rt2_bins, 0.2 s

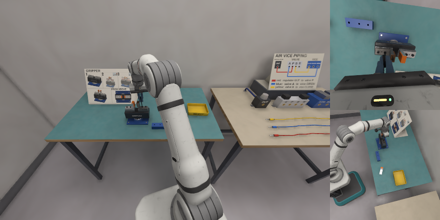R 678 94 184, 1 0 -100, 9 100 0, 4. Base. Head -17 41. Camera 4 126 669, 72 -21 -66, -29 -96 0

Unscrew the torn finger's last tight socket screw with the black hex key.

0 129 127 128 128 127 212 254 128 128 128 128 128
